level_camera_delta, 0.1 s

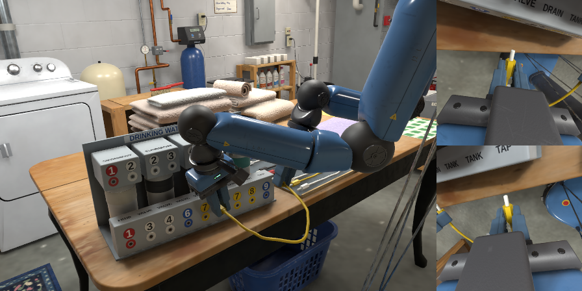R 139 380 787, -34 94 -8, 82 34 47, 14. L -16 389 687, 15 95 28, 80 -28 53, 14. Base. Camera 485, -2 33 94, 100 5 0

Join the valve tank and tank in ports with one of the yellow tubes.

R487506480499497501486 L492507491497504496486 B500500500
